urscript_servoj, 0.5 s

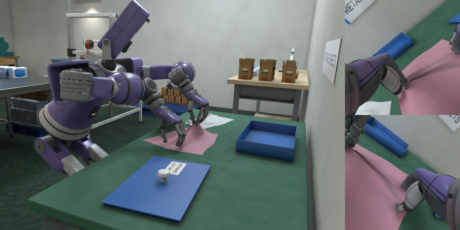R joints 137 52 -103 128 51 -78 87, 527 -147 22, 6 -1 -100, 99 -8 6, 50, tips 15 14 124, 21 79 125, 4 79 125, -12 80 122. L joints -48 147 89 112 56 -80 78, 568 36 58, 5 0 -100, -100 8 -5, 0, tips 16 -27 124, 19 -42 123, 5 -42 123, -12 -47 122. Torso joints 251. Base. Camera 934 -1128 386, -38 90 -24, 92 39 3
servoj([2.3843, 0.9060, -1.7939, 2.2334, 0.8860, -1.3600, 1.5246]) # right
rq_move(122) # right
set_thumb([0.015, 0.014, 0.124]) # right
set_index([0.021, 0.079, 0.125]) # right
set_middle([0.004, 0.079, 0.125]) # right
set_ring([-0.012, 0.080, 0.122]) # right
servoj([-0.8367, 2.5660, 1.5605, 1.9604, 0.9775, -1.4047, 1.3555]) # left
rq_move(255) # left
set_thumb([0.016, -0.027, 0.124]) # left
set_index([0.019, -0.042, 0.123]) # left
set_middle([0.005, -0.042, 0.123]) # left
set_ring([-0.012, -0.047, 0.122]) # left
set_torso([0.251])
set_base([0.000, 0.000, 0.0000])

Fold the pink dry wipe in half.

servoj([2.3643, 0.9034, -1.7975, 2.2195, 0.8673, -1.3479, 1.5230]) # right
rq_move(169) # right
set_thumb([0.015, 0.019, 0.124]) # right
set_index([0.021, 0.074, 0.125]) # right
set_middle([0.004, 0.074, 0.125]) # right
set_ring([-0.012, 0.075, 0.122]) # right
servoj([-0.8387, 2.5668, 1.5596, 1.9584, 0.9777, -1.4039, 1.3546]) # left
set_thumb([0.017, -0.046, 0.118]) # left
set_index([0.020, -0.035, 0.119]) # left
set_middle([0.005, -0.040, 0.122]) # left
set_base([0.000, 0.000, -0.0002])
